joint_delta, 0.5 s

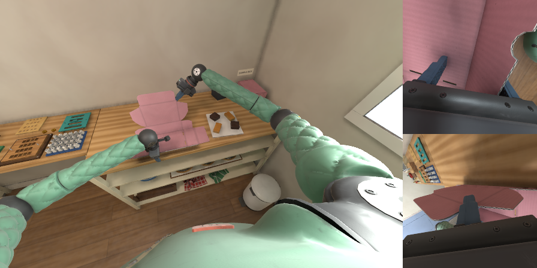R joints 57 34 -54 90 93 -71 45, 859 -53 221, 2 70 -71, -2 -71 -70, 0. L joints 44 42 -70 117 43 -88 -22, 640 121 6, 22 0 -98, -98 1 -22, 86. Torso joints 806. Base. Head -15 49. Camera 139 -20 712, 63 -17 -76, -26 -97 0

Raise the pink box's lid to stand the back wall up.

R447569506674474528597500 L500498498494505502492499 B500500500 E501500
